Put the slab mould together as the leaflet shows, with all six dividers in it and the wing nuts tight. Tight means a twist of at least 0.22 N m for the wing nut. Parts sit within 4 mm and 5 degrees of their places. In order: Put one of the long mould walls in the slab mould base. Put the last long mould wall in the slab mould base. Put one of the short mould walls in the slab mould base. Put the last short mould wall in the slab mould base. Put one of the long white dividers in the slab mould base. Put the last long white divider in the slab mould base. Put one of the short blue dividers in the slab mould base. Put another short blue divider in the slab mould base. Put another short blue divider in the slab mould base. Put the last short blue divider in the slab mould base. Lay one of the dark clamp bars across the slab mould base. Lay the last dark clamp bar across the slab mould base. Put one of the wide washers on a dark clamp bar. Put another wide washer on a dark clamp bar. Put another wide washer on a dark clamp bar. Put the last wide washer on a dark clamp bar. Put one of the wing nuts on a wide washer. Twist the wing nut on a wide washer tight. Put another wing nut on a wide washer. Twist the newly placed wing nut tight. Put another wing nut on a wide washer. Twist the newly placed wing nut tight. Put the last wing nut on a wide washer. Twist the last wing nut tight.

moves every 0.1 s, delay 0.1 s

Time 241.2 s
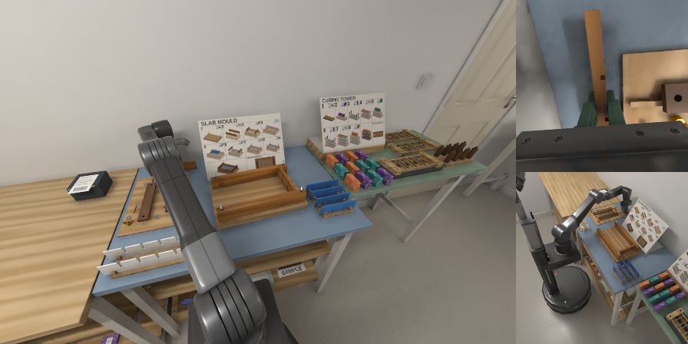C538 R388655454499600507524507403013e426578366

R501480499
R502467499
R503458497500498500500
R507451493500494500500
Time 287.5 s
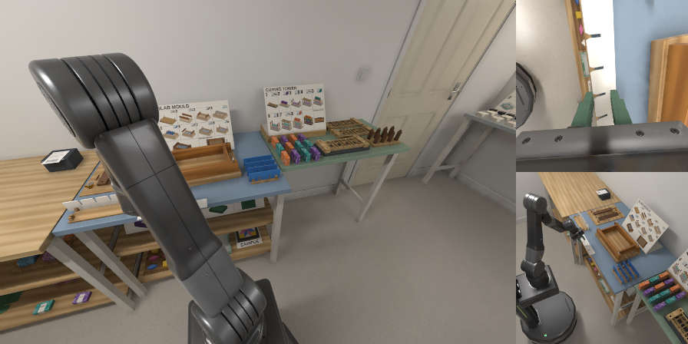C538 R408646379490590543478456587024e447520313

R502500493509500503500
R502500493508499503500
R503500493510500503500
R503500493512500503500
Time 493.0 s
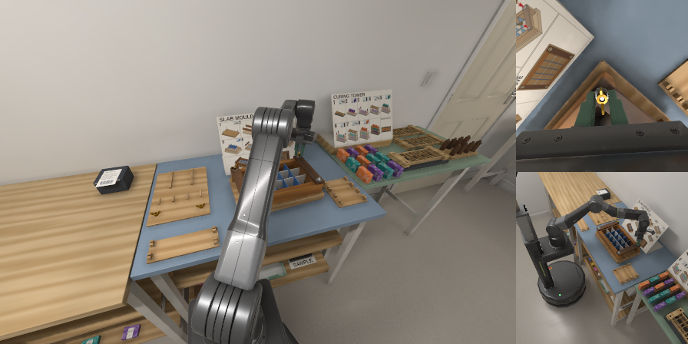C538 R549632449500600500589500455029e507556368

hold
hold
R497498496
R492495490
R484494488
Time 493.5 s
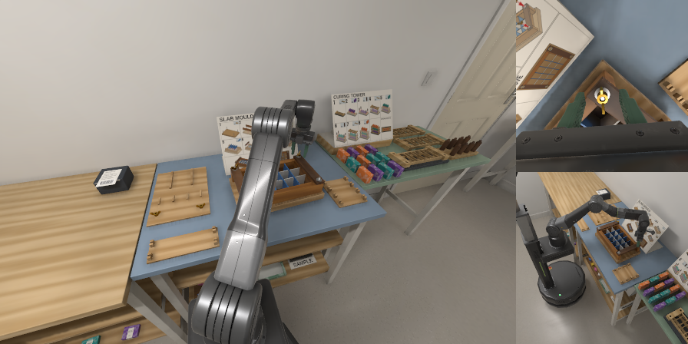C538 R548632448500600500589500455050e506553366

R477496496
R475499504
R480500508
R487499511
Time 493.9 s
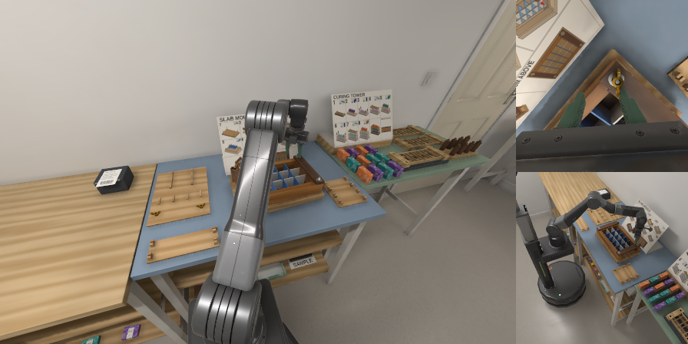C538 R540631447500600500589500455050e502550365

R496499516
R504500518
R509500518
R513499514
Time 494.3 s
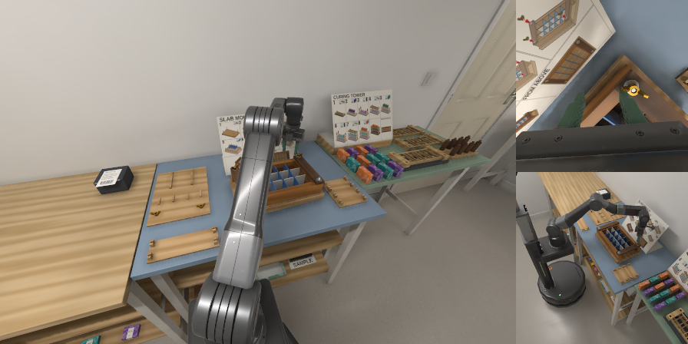C538 R538631454500600500589500455050e501557370

R515499505
R515499496
R514499491
R511499487500500500500
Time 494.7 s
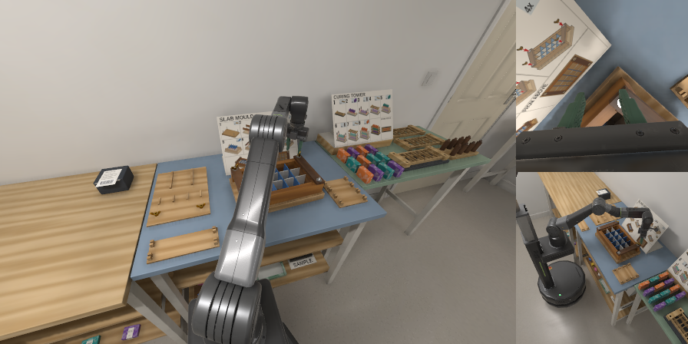C538 R544631457500600500589500455049e505563373

R504499482
R495499479
R489498478
R485498483
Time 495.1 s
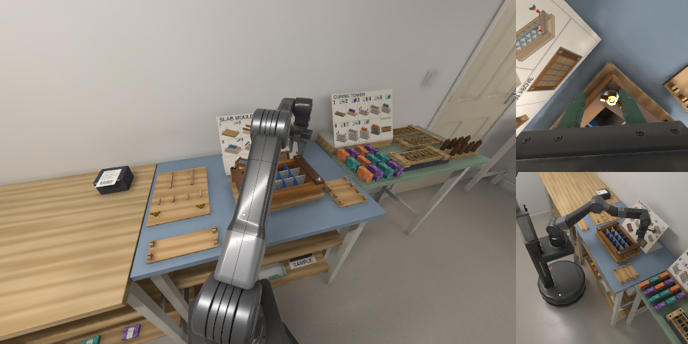C538 R546631451500600500589500455050e505556368

R484499493
R484500501
R485499506
R488499511
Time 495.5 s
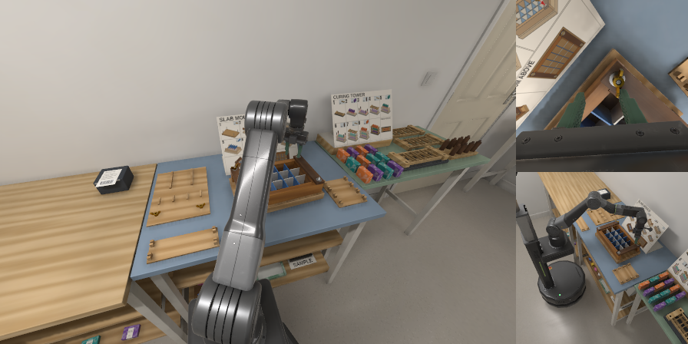C538 R540631447500600500589500455050e502551365

R496499516
R504500518
R509499518
R512499514
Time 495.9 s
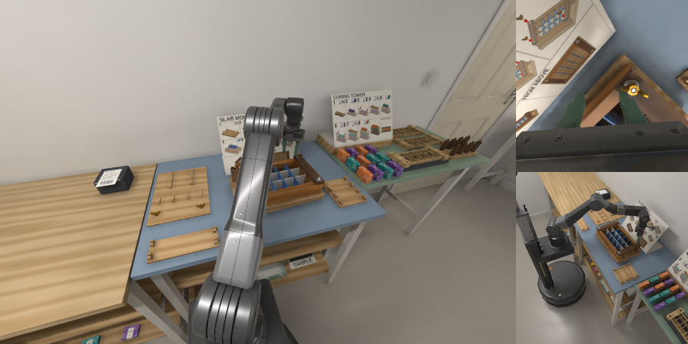C538 R538631454500600500589500455050e502557370

R515499505
R515499497
R514499492
R511499487
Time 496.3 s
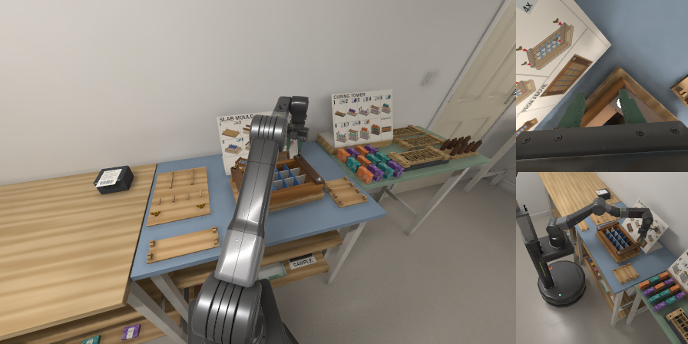C538 R544631457499600500589500455049e505563373

R504499481
R495499478500499499500
R489498478
R485498483
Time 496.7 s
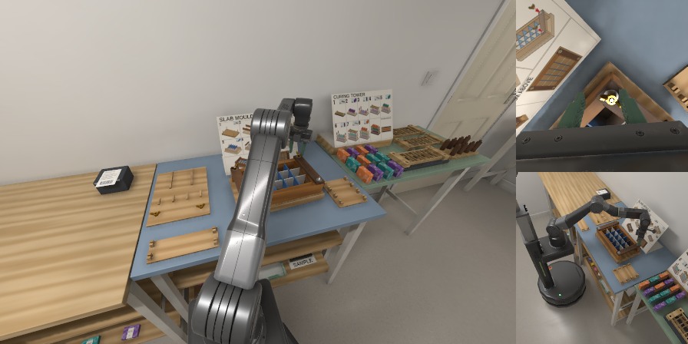C538 R546631451500600501590500456050e505556368

R484499493
R484500501
R485500506
R488499510
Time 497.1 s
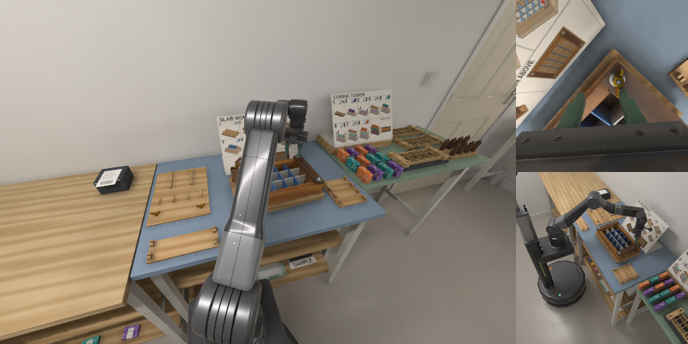C538 R540631447501600500590500456050e502551365

R495499516
R504499519
R509499518
R512499514
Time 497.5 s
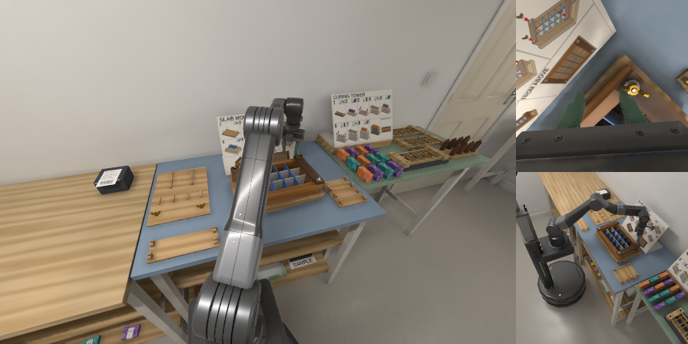C538 R539631455500600500590500456050e502560372

R515499505
R516499497
R514499491
R511499491
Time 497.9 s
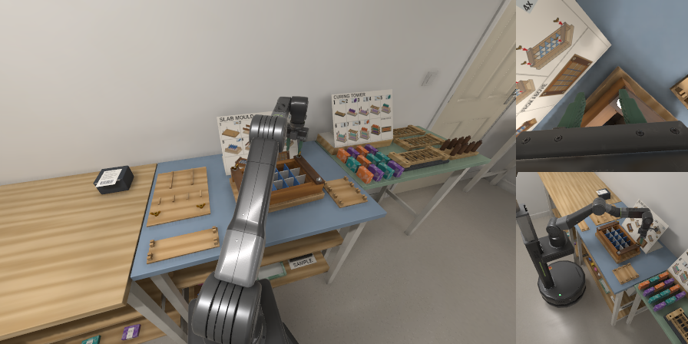C538 R544631457500600500590500456049e505563373

R507499493
hold
hold
hold
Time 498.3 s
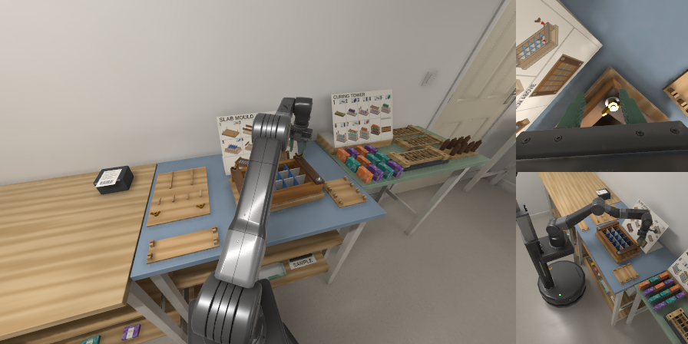C538 R547631455500600500590500456050e506562372

R496499490
R493499481
R489498478
R487498481
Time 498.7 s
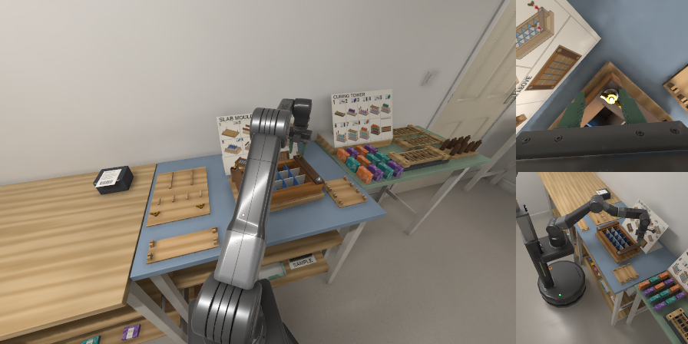C538 R545631449500600500590500456050e504554367

R485499489
R484499498
R484499505
R486499509
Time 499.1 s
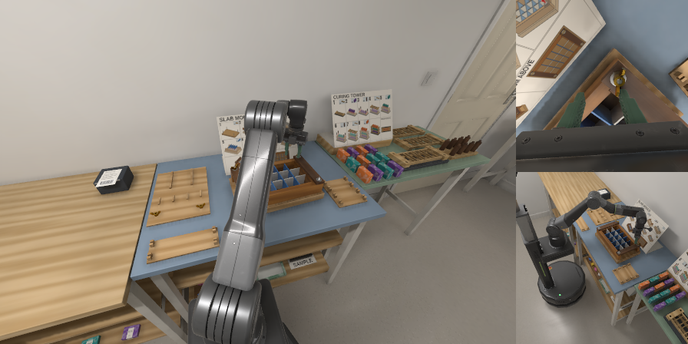C538 R539631448501600500590500456050e501551366

R493499514
R502499518
R508500519
R512500517
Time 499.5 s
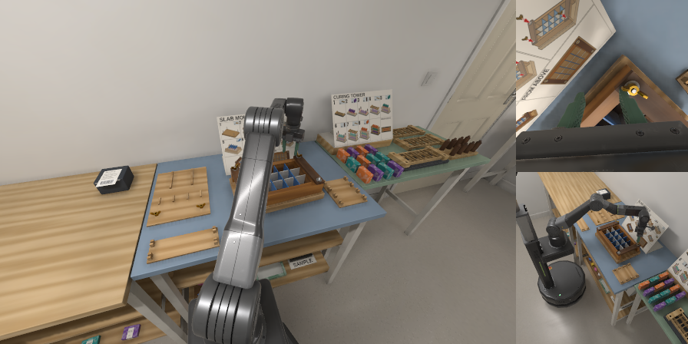C538 R538631454500600500590500456050e501556370

R515499509
R515499499
R514498492
R512499489
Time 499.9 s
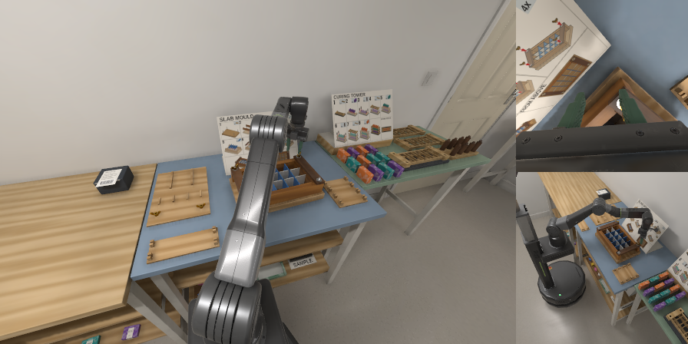C538 R544632457500600500590500456049e505563373

R506499484
R500499480
R502498482
R508498488499500500476
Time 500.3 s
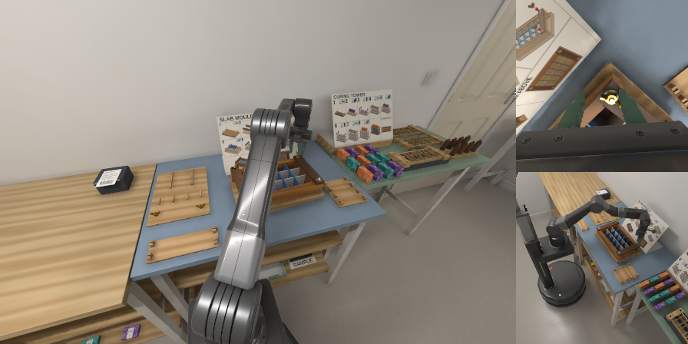C538 R546632451500600500590500456050e506557369

R506499495
R501500498500500500500
hold
R499499499500503500500
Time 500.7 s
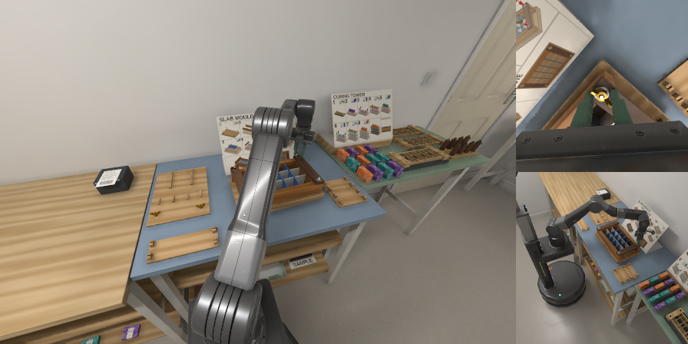C538 R549632449500600500590500456026e507556368

R499499499500517500500
R499499499500532500500
R499499499500540500500
R499498499500542500500
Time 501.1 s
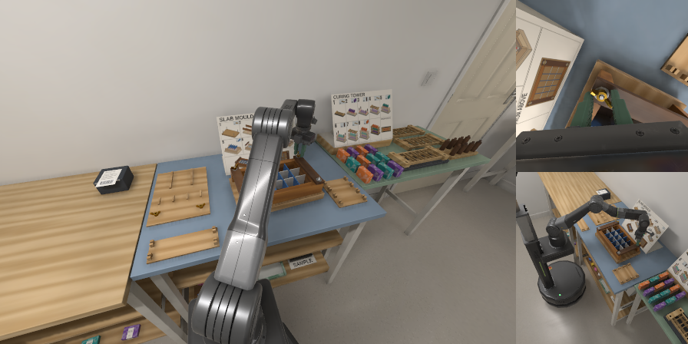C538 R549632449500600500564500423026e507556368

R499498499500537500500
R499498499501530500500
R499499499501527500500
R499499499500526500500
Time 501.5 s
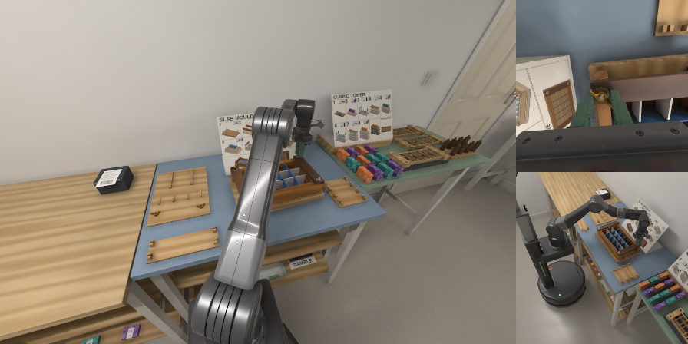C538 R549632449500600500524500403026e507556368

R499499499500526500500
R499499499500526500500
R499499499500526500500
R499499499500526500500
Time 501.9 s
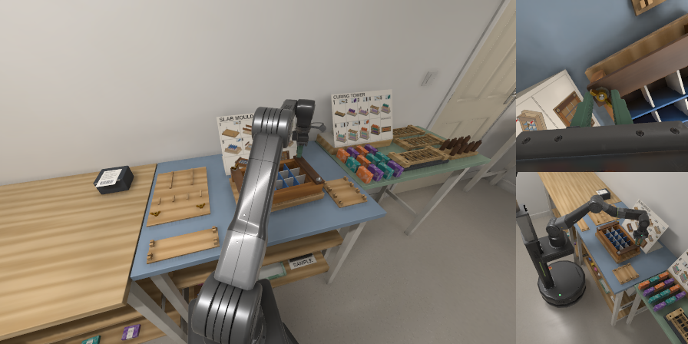C538 R549632449500600500485500401026e507556368

R499499498500526500500
R499499498500525500500
R499499499500492500500
hold
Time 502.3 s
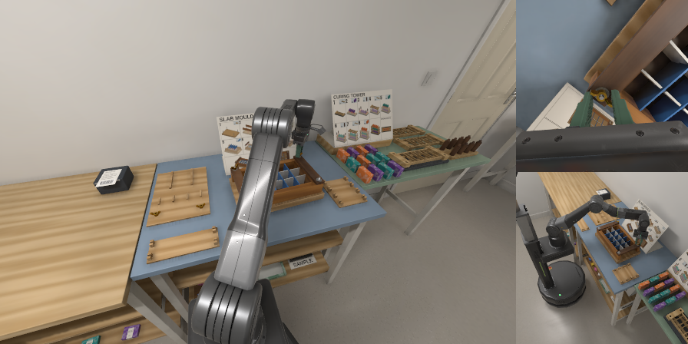C538 R549632449500600500456500410026e507556368

R500499499500495500500
hold
hold
R499490498500500500519
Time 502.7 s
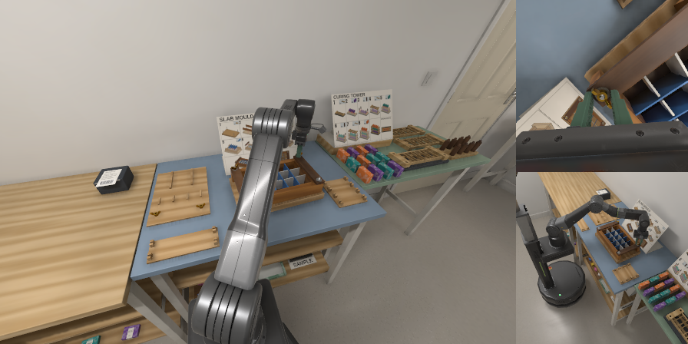C538 R549632449500600500468500405026e507556368

R496482497500500500505
R483482491500499500500
R468487485500497500500
R458491480501495500500
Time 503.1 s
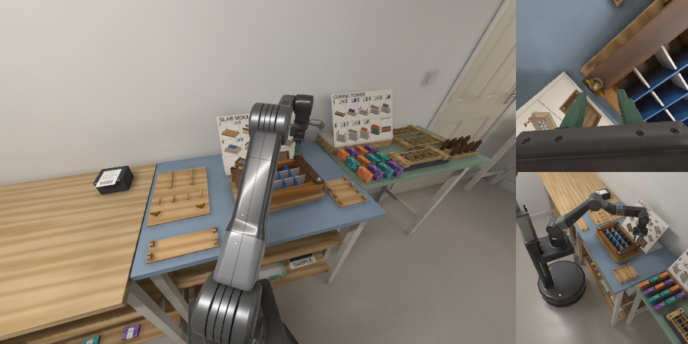C538 R544626447500600499469499405041e505552366

R454495478500495500500
R452497477500495500500
R452498477500495500500
R452498477500495500500
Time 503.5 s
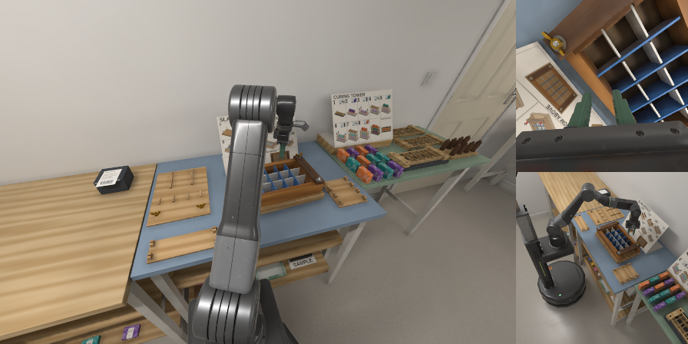C538 R523624438500600500477500403031e494539356

R452499477500495500500
R452499477500495500500
R452499477500495500500
R452499478500495501500
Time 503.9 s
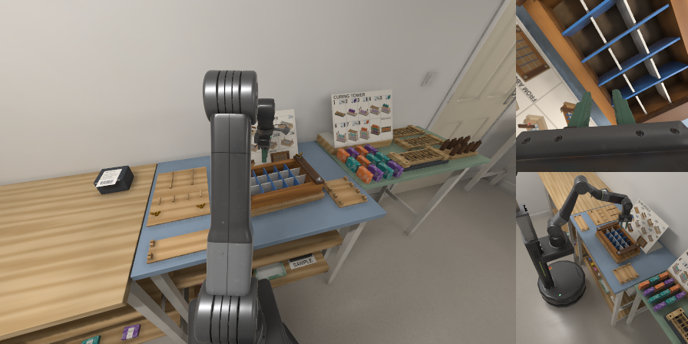C538 R502624428501600500485500401031e484530346

R452499477499495501500
R453499477500495500500
R453499477500495500500
R453499477500495501500
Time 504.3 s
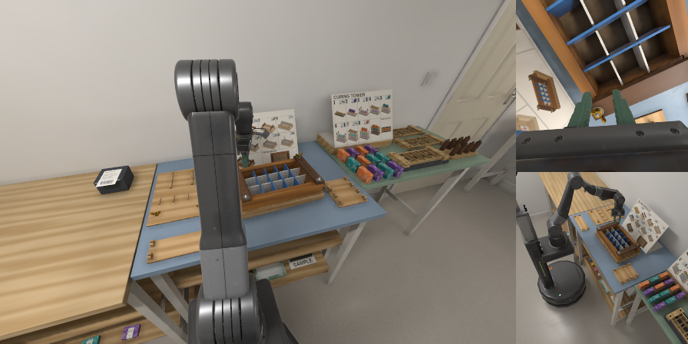C538 R481624418501600500492500400031e476524337

R453499478500495501500
R453499478500495500500
R452499477500495500500
R453499477500495501500
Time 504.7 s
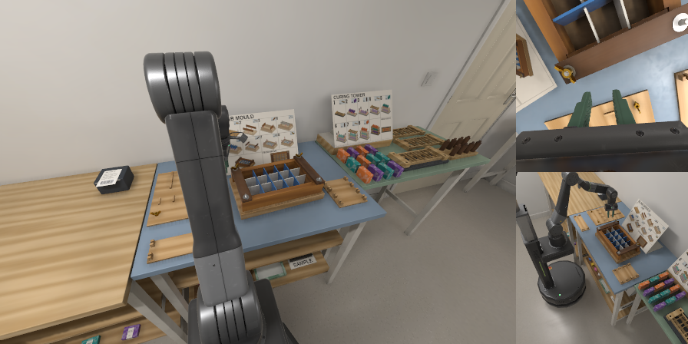C538 R457624408501600501501501400031e467520327

R453499477499495501500
R453500478499495500500
R453500477500495500500
R453499477500495501500
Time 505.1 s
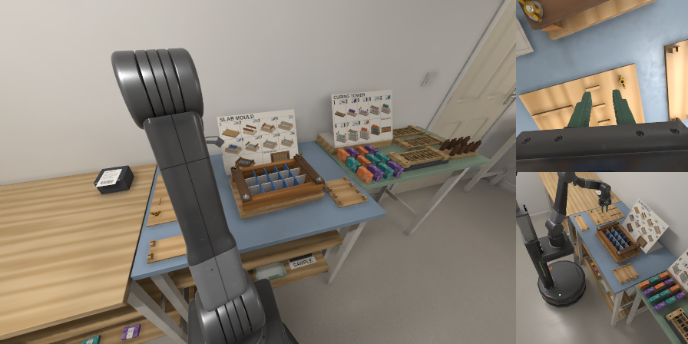C538 R439624400501600500508500400031e462519323

R453499478500495501500
R454500478500495501500
R454501478500495501500
R454505478500495501500
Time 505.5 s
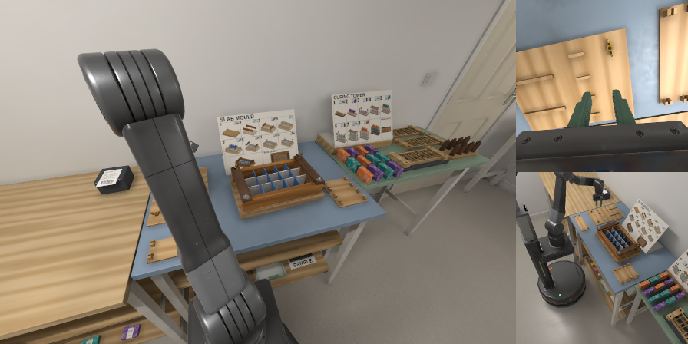C538 R415625389500600500517500401031e453520318

R455510478500495500500
R458518479500495500500
R463526482500496501500
R473533487500497501500
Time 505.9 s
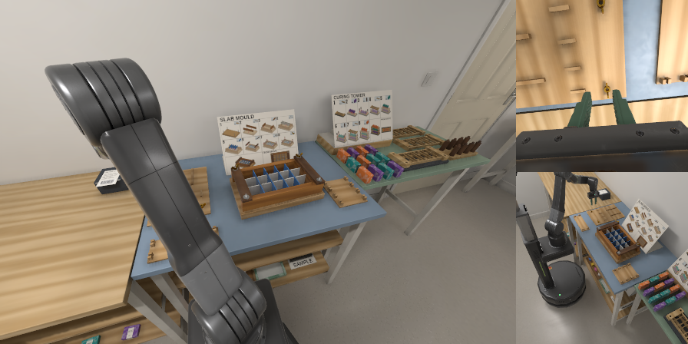C538 R398631381501600500523500403031e445522317

R483535491
R492528495
R498519498
R502509499
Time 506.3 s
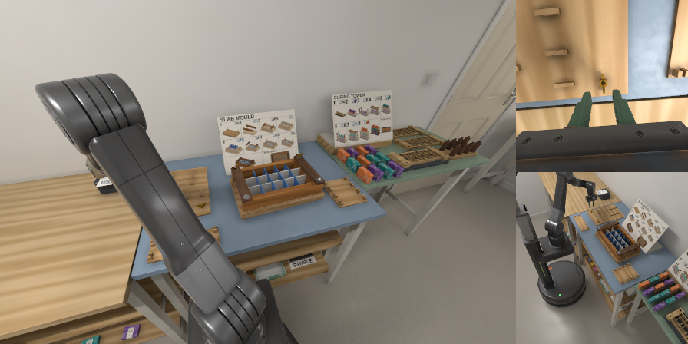C538 R391645378500600500525500403031e436527321

R502502500
R501499500500499500500
hold
hold
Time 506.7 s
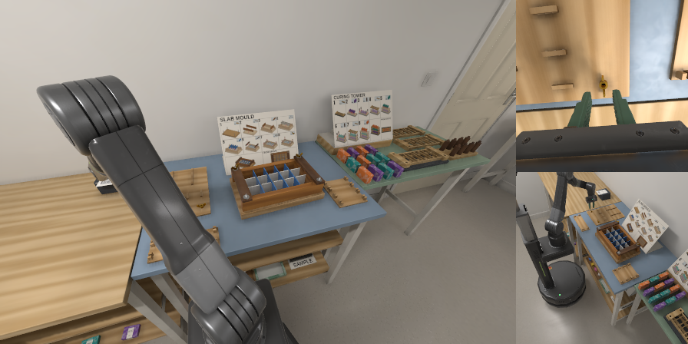C538 R391646378500600500526500403031e435528322

R502499499
hold
R502503499
R503509498500501500500
R503516498
R502521499
